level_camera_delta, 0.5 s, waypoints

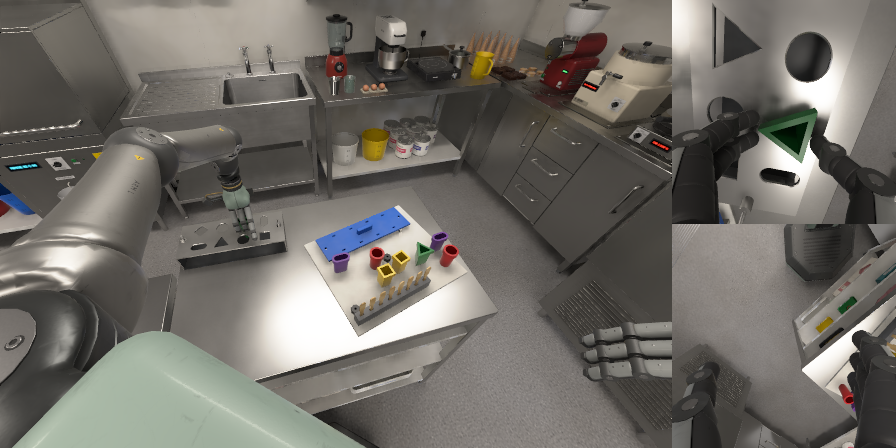R 414 385 81, 0 100 0, -90 0 43, 126, tips 0 -75 145, 23 74 147, 0 74 147, -23 74 147. L -312 665 627, 1 100 -5, -33 5 94, 50, tips 0 35 145, 23 -32 146, 0 -33 147, -23 -103 129. Base. Head 25 47. Camera 752, 0 74 68, 100 0 0

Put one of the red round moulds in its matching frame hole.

R500500500500500500500 L515463494501500499499t500500500i500500500m500500500r500501500 B500500500 E499500
